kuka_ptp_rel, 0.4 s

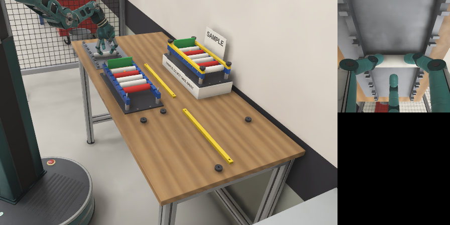R joints -92 42 49 -33 -76 -97, 105 564 45, -12 12 -98, -96 -27 8, 45, tips 0 -31 152, 27 15 152, -27 15 152. Torso joints 710. Base. Camera 917 -830 756, -23 79 -57, 94 33 7

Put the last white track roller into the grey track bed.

PTP_REL {A1 -0.09, A2 0.89, A3 -6.83, A4 -0.99, A5 4.90, A6 3.51}
GRIP(44.8)
